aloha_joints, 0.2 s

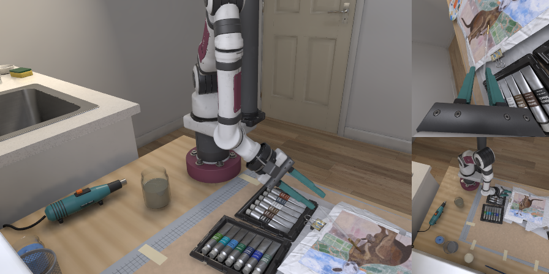R joints -51 39 144 -51 -61 -94, 46 341 66, -40 67 -63, 55 -37 -74, 24. Camera 620 551 518, -66 -61 -44, -66 75 -6
[-0.896, 0.688, 2.507, -0.883, -1.066, -1.640, 0.30]

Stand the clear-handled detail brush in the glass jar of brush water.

[-0.950, 0.771, 2.486, -0.766, -1.096, -1.703, 0.30]
